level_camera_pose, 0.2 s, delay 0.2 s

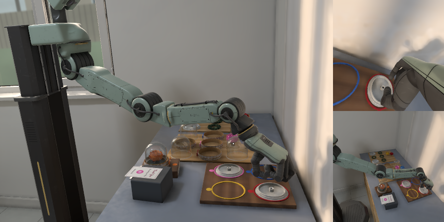R 300 491 840, 0 100 0, 84 0 -54, 14, tips 22 33 129, 23 79 130, 8 52 90, -14 49 79. Base. Camera 550, -2 27 96, 100 8 0
R575623460500600500584500446014t500500500i500500500m500500500r500500500 B500500500

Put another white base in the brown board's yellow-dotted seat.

R575613460500600500584500446014
